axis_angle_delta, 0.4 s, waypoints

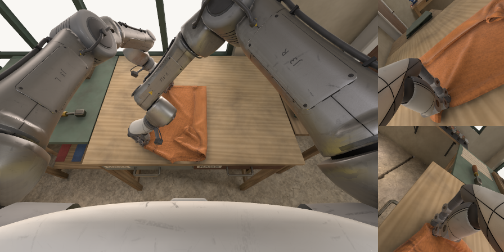R 420 196 818, 0 0 -100, 7 100 0, 0, tips 17 42 136, 27 54 136, 6 55 136, -12 52 131. L 722 124 817, 0 -1 -100, 5 100 -1, 0, tips 17 -44 134, 26 -49 134, 5 -53 135, -12 -52 132. Base. Head 0 59. Camera 124 1 1447, 51 0 -86, 0 -100 0

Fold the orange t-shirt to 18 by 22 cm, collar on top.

right position: 0.0 -0.2 0.1; rotation: 0.81 0.58 -0.02 0.1; thumb: 0.5 3.5 -1.6; index: -0.7 -1.7 -0.8; middle: 0.0 -1.0 -0.5; ring: 0.0 0.0 0.0
left position: -0.1 -0.1 -0.1; rotation: 0.08 0.97 0.23 0.1; thumb: 0.4 -3.0 -1.4; index: -0.6 1.3 -0.7; middle: 0.0 1.0 -0.5; ring: 0.0 0.0 0.0
